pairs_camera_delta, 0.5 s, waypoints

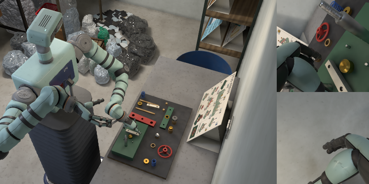R -123 70 1196, 89 -6 45, 33 77 -55, 81, tips 13 -10 103, 18 89 104, 3 90 105. L -35 219 1826, 8 50 86, -93 -28 25, 61, tips 12 10 103, 13 -89 104, 5 -37 62. Base. Camera 1608, 1 -66 -75

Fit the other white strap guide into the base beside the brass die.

R: position x=+0 y=+0 z=+0 | L: position x=+21 y=-75 z=-25 rotation rx=-7.6 ry=-3.6 rz=+0.5 grip=+1 index index_x=+0 index_y=+0 index_z=+0 middle middle_x=+0 middle_y=+0 middle_z=+0
